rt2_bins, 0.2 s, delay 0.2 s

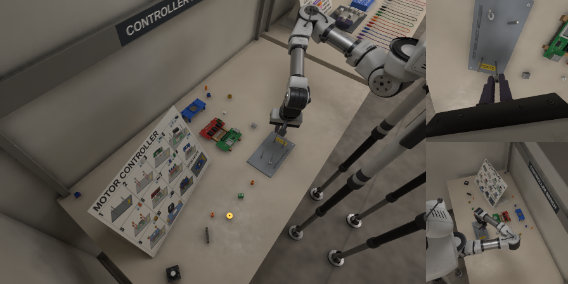R 471 215 103, 9 -15 -98, 87 49 1, 11. Base. Camera 324 872 900, 33 -45 -83, -79 -62 2

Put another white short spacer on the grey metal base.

0 128 128 114 128 128 128 255 128 128 128
